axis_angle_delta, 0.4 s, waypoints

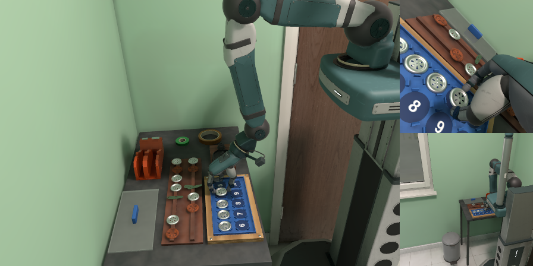R 461 53 854, 1 2 -100, 100 7 1, 20, tips 15 23 124, 16 71 125, 7 44 67. Base. Camera 510 860 1550, 1 -86 -51, -100 3 -6

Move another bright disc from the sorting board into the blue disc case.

position: 0.1 0.1 -0.2; rotation: -0.81 -0.18 0.56 0.4; gripper: 2.5; thumb: 0.0 -0.5 0.0; index: 0.0 0.5 0.0; middle: 0.0 0.0 0.0
base: 0.0 0.0 0.0
